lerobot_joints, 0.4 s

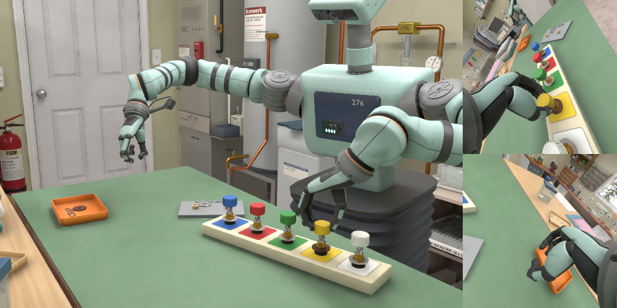R joints 75 93 -65 104 114 -53 30, 540 -327 980, -5 17 -98, 96 29 0, 14, tips 14 20 90, 14 58 92, 6 36 62. L joints 64 67 -45 107 118 -75 0, 499 171 942, -1 1 -100, -34 94 1, 22, tips 13 -22 104, 20 -57 105, 6 -56 105. Torso joints 205. Base. Camera 1191 576 1263, -72 -65 -23, -67 74 0
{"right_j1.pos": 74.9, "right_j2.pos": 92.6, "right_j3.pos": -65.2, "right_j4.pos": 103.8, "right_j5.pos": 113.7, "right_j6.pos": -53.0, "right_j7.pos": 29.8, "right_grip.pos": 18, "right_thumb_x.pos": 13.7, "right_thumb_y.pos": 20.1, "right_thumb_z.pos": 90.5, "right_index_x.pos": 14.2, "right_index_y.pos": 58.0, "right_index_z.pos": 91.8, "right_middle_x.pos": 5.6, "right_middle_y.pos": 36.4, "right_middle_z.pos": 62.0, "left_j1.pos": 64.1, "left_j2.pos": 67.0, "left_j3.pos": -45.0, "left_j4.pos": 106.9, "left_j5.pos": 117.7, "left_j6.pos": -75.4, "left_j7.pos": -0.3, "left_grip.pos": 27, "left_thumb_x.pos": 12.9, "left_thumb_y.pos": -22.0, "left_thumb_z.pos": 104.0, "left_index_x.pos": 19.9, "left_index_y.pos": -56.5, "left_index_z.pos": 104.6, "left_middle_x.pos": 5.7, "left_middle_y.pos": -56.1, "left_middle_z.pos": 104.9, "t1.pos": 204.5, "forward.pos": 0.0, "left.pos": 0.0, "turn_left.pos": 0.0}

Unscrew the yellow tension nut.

{"right_j1.pos": 74.8, "right_j2.pos": 92.4, "right_j3.pos": -65.3, "right_j4.pos": 103.7, "right_j5.pos": 113.5, "right_j6.pos": -52.8, "right_j7.pos": 29.7, "right_grip.pos": 18, "right_thumb_x.pos": 13.5, "right_thumb_y.pos": 19.4, "right_thumb_z.pos": 90.6, "right_index_x.pos": 14.1, "right_index_y.pos": 58.1, "right_index_z.pos": 91.8, "right_middle_x.pos": 5.6, "right_middle_y.pos": 36.6, "right_middle_z.pos": 61.7, "left_j1.pos": 68.1, "left_j2.pos": 70.1, "left_j3.pos": -52.5, "left_j4.pos": 122.8, "left_j5.pos": 83.8, "left_j6.pos": -80.0, "left_j7.pos": 70.4, "left_grip.pos": 9, "left_thumb_x.pos": 14.1, "left_thumb_y.pos": -38.3, "left_thumb_z.pos": 99.4, "left_index_x.pos": 18.9, "left_index_y.pos": -50.0, "left_index_z.pos": 103.0, "left_middle_x.pos": 4.5, "left_middle_y.pos": -48.0, "left_middle_z.pos": 102.3, "t1.pos": 205.7, "forward.pos": 0.0, "left.pos": -0.2, "turn_left.pos": 0.0}
